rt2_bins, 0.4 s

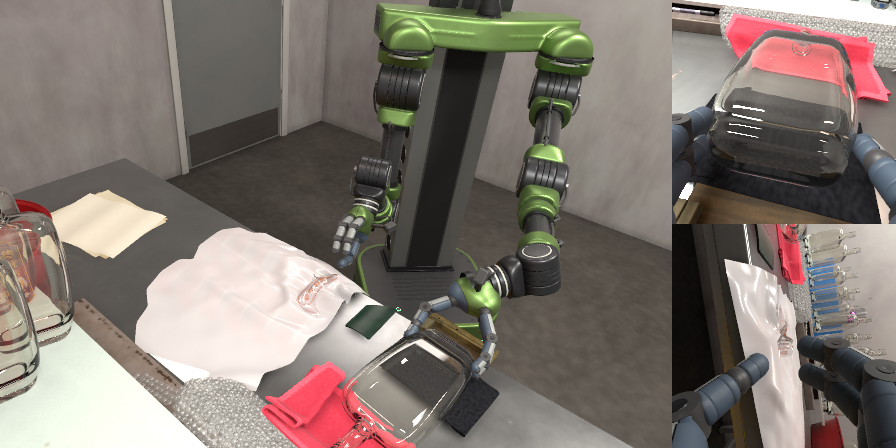R 535 -419 786, 89 -45 -11, 6 -12 99, 21, tips 0 -20 146, 12 18 147, -12 18 147. L 819 -286 806, 69 -63 -35, -67 -74 0, 103, tips 0 60 146, 12 -59 147, -12 -60 147. Camera 1350 -570 1403, -83 13 -55, 11 99 7

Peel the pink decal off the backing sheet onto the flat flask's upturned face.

0 139 128 135 158 125 84 236 128 134 126 128 124 127 128 124 127 128 128 128 128 128 128 77 128 128 128 128 128 128 128 128 128
